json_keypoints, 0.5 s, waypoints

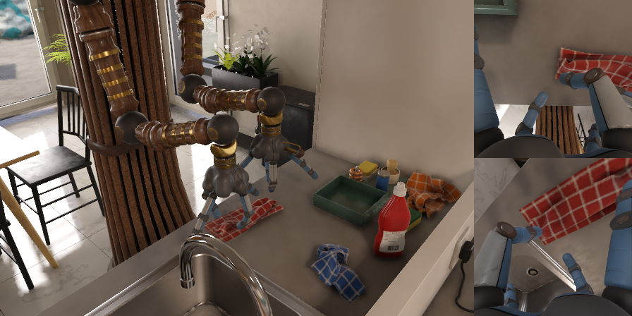R 621 -266 973, 1 0 -100, 100 0 1, 65, tips 0 -41 179, 140 0 163, 0 43 179, -146 0 157. L 621 -42 979, 0 0 -100, 64 -77 0, 39, tips 0 29 178, 145 0 158, 0 -29 178, -143 0 160. Base. Camera 1223 -991 1686, -54 69 -48, 80 60 -3
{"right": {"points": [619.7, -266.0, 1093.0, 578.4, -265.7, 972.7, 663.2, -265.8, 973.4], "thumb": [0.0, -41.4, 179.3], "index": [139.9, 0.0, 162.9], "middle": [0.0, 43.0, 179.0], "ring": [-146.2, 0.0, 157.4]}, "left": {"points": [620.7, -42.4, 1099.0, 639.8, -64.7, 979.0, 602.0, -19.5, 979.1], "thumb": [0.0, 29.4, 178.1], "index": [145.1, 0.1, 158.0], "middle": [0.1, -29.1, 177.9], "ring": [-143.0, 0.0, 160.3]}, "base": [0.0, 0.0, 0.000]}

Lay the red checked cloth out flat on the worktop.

{"right": {"points": [615.6, -270.1, 1093.0, 587.0, -268.9, 972.9, 645.0, -269.8, 973.1], "thumb": [0.0, -28.4, 178.4], "index": [145.5, 0.0, 157.2], "middle": [0.0, 29.7, 179.1], "ring": [-146.3, 0.0, 157.3]}, "left": {"points": [629.2, -38.9, 1099.0, 635.7, -59.2, 979.0, 621.2, -18.6, 979.1], "thumb": [0.0, 20.1, 174.8], "index": [140.9, -0.2, 162.0], "middle": [0.1, -17.3, 172.8], "ring": [-142.7, 0.0, 160.4]}, "base": [-0.3, 0.1, 0.000]}
